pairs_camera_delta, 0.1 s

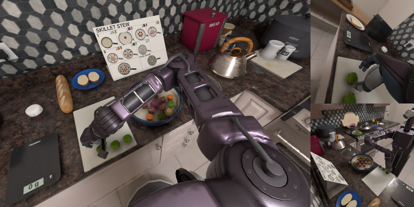R -219 157 469, 0 62 79, -100 -7 6, 37, tips 12 14 104, 20 64 106, 5 65 105, -8 34 55, -18 33 50. Base. Camera 541, 0 -62 -79

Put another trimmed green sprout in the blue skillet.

position x=+0 y=+3 z=+5 grip=+2 thumb thumb_x=+0 thumb_y=-2 thumb_z=+0 index index_x=-1 index_y=+2 index_z=+0 middle middle_x=+0 middle_y=+2 middle_z=+0 ring ring_x=+0 ring_y=+0 ring_z=+0 little little_x=+1 little_y=+0 little_z=-1
